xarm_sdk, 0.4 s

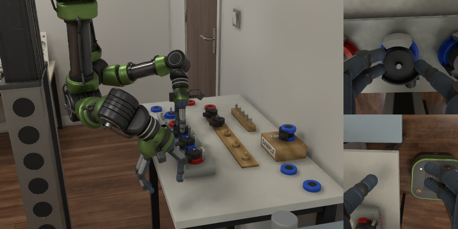R 246 -450 971, 13 2 -99, -99 -8 -13, 62, tips 0 -40 146, 12 39 147, -12 39 147. L 393 -2 909, 0 1 -100, -13 -99 -1, 38, tips 0 27 145, 12 -28 147, -12 -27 147. Base. Camera 107 -1292 1510, 18 91 -39, 98 -20 -3
right.set_servo_cartesian([245.5, -450.4, 970.9, -172.3, 0.2, -85.2])
right.set_gripper_position(419)
right.move_thumb(0.0, -40.5, 146.0)
right.move_index(11.5, 38.7, 146.8)
right.move_middle(-11.5, 38.9, 146.8)
left.set_servo_cartesian([392.7, -2.3, 909.3, -179.4, 0.1, -7.4])
left.set_gripper_position(254)
left.move_thumb(0.0, 27.1, 144.9)
left.move_index(11.5, -27.9, 146.9)
left.move_middle(-11.5, -27.4, 146.6)
base.move(0.0, 0.0, 0.0)

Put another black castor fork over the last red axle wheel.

right.set_servo_cartesian([245.3, -450.5, 971.0, -172.3, 0.2, -85.2])
right.set_gripper_position(424)
right.move_thumb(0.0, -40.9, 146.0)
right.move_index(11.5, 38.6, 146.8)
right.move_middle(-11.5, 38.6, 146.8)
left.set_servo_cartesian([437.9, 23.0, 938.6, -179.4, 0.1, -7.5])
left.set_gripper_position(367)
left.move_thumb(0.0, 36.1, 144.9)
left.move_index(11.5, -35.9, 146.9)
left.move_middle(-11.5, -35.4, 146.6)
base.move(0.1, 0.1, 0.0)
